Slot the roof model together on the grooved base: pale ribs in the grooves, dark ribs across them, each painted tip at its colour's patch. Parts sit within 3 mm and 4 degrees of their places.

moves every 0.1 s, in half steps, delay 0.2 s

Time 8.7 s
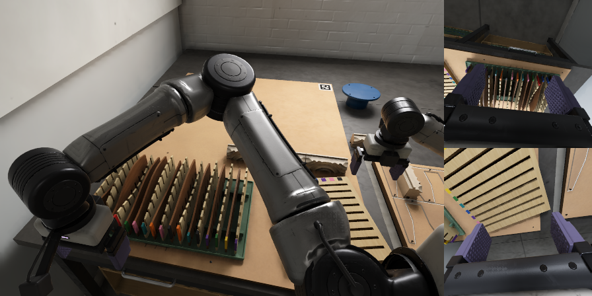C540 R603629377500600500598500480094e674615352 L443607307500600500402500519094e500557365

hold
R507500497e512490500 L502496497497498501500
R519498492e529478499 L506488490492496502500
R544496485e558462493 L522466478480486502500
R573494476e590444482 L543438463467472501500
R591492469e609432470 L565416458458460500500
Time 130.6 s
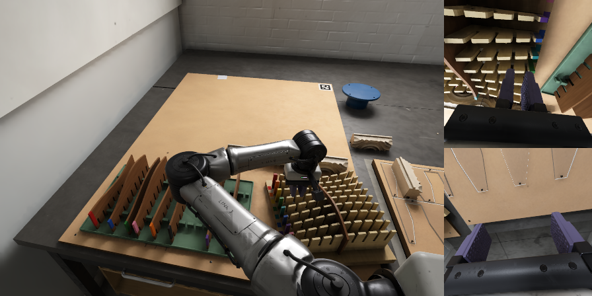C540 R700637341500600500598500481094e746607275 L553655382500600501400500503015e475613356

L379510472499510502500
L381520473500510500500
L387528474500510500500
L400532477499510502500
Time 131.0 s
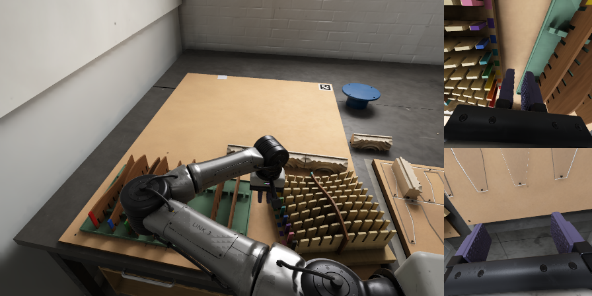C540 R700637341500600500598500481094e746607275 L527656376500600500401500511015e457611334

L432524485
L465514493502502501500
L487506499
hold
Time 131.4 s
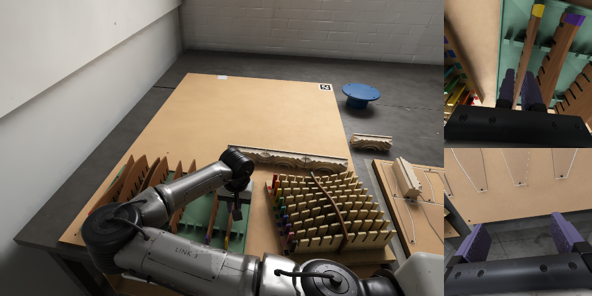C540 R700637341500600500598500481094e746607275 L507662371500600499402500518015e448609315

hold
hold
L500506500
L500514500
L500528500
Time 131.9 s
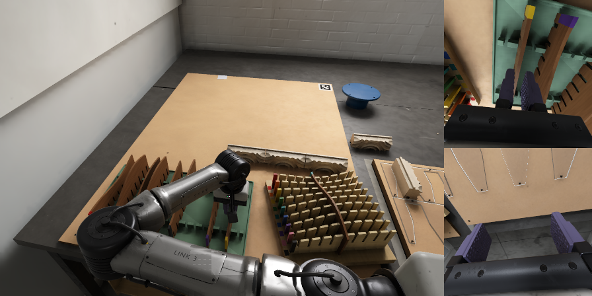C540 R700637341500600500598500481094e746607275 L505663371500600500402500518015e448608313

L502538501
L500534500
L500520500
L500508500
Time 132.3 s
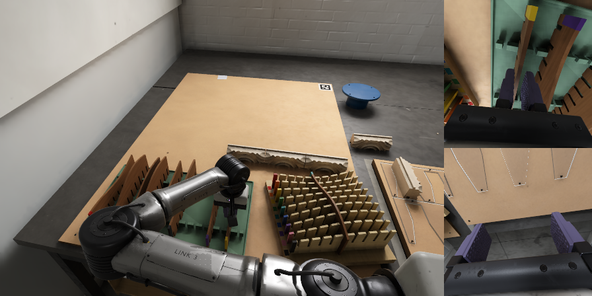C540 R700637341500600500598500481094e746607275 L505668371500600500402500518015e448609314

hold
hold
L500500500500502500485
hold
hold
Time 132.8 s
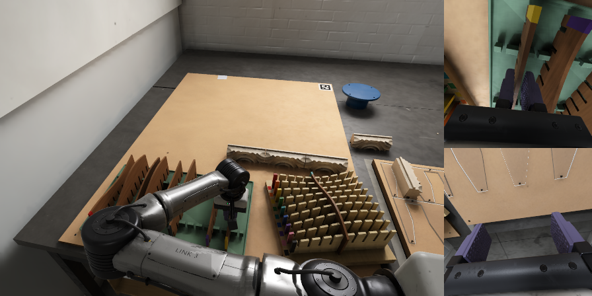C540 R700637341500600500598500481094e746607275 L505671371500600500402500518015e448610314

hold
hold
hold
L500498500
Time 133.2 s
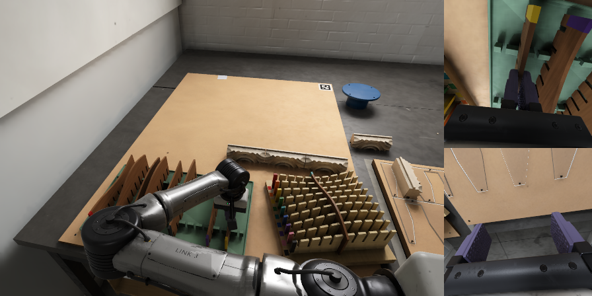C540 R700637341500600500598500481094e746607275 L505671371500600500402500519006e448610314

L500488500
L500472500
L500444500
L500422500
L499432502
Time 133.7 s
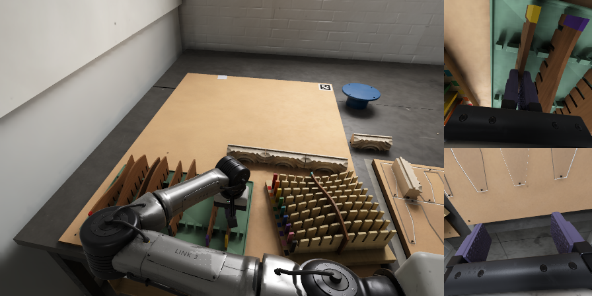C540 R700637341500600500598500481094e746607275 L505667371500600500402500519006e448609314

L500458500
L500482500
hold
hold
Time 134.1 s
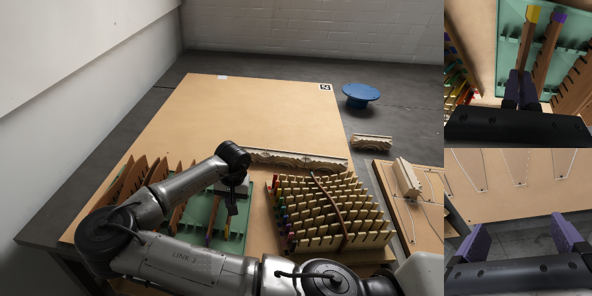C540 R700637341500600500598500481094e746607275 L505655371500600500402500519006e448607313

L503486502500494500500
L510464503500484500500
L523426509500466500500
L533400515500448500500
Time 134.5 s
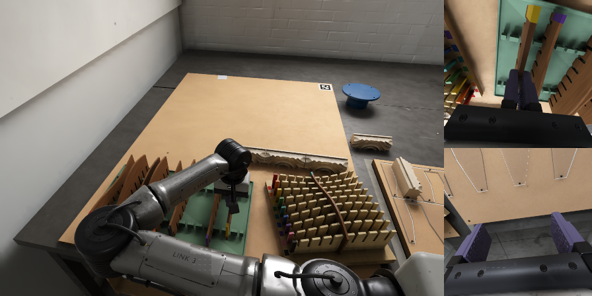C540 R700637341500600500598500481094e746607275 L505653371500600500401500516006e448607313

Re502500501 L543404519500434500500e522486557
L548428522500426500500e525484559
L549462520500424500500e525488555
L549488520500424500500
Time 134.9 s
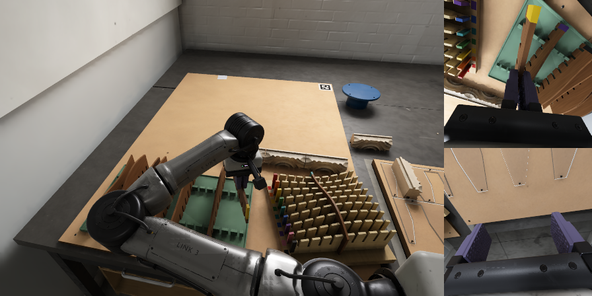C540 R700637341500600500598500481094e746607275 L513634374500600500403500476006e451606321

L547498519501424498500
L549500520501424498500
L549500520500424500500
L549500520500422500500
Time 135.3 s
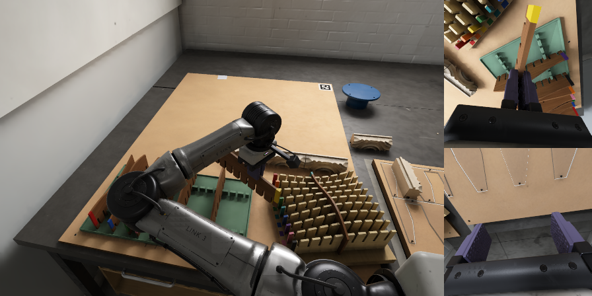C540 R700637341500600500598500481094e746608275 L523631378500600500431500428006e456604333

L547500519502424501500e529490541
L547500519502424501500e533492543
L547498519501424498500e534496541
L549500520501424498500e533492538
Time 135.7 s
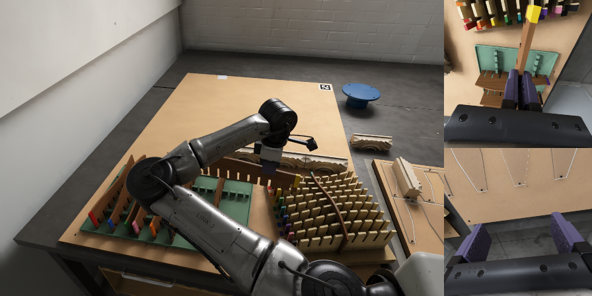C540 R700637341500600500598500481094e746608275 L533631382499600500480500402006e463604343

L549502520500422500500e536496541
L547498519500424500500e537494539
L547500519500424500500
L546500521502424501500
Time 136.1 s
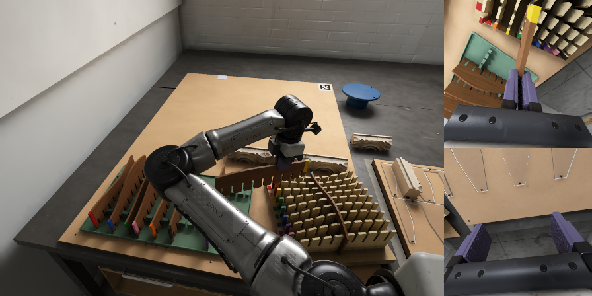C540 R700637341500600500598500480094e746608275 L543631386500600500536500407006e470603351

L549500520500422500500
L549498520500424500500
L547498519500424500500
L547500519500424500500
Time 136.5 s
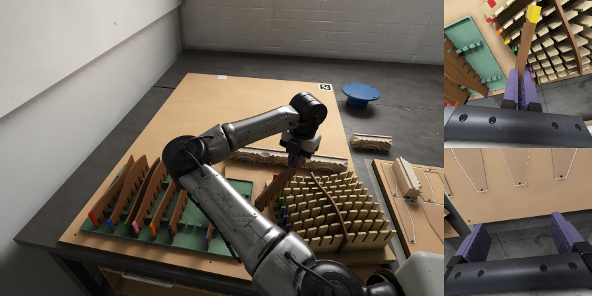C540 R700637341500600500598500481094e746608275 L554631390500600500580500440006e479601359

L544500517500430500500e538488525
L539500517500438500500
L526498511500456500500
L513500506500476500500
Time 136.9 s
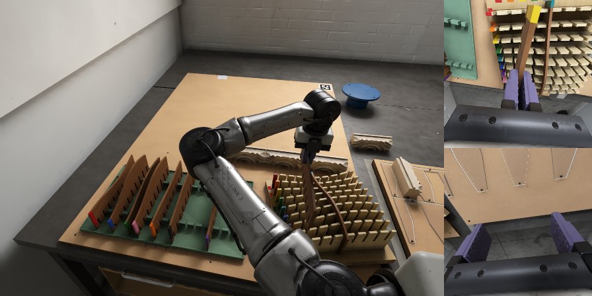C540 R700637341500600500598500481094e746608275 L563631394500600500599500489006e487600365

L503500502
L502500501500498500500
hold
hold
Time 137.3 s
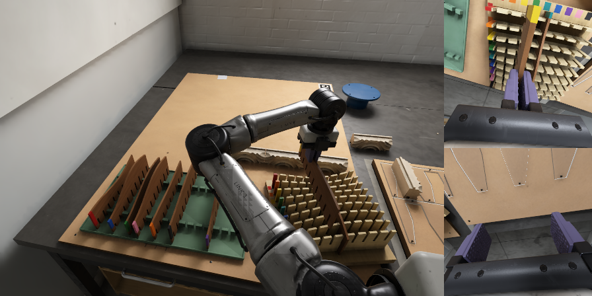C540 R700637341500600500598500481094e746608275 L566631395500600500600500505006e491599367

L498530499498500499500
L499562497
L499584497
L501588498
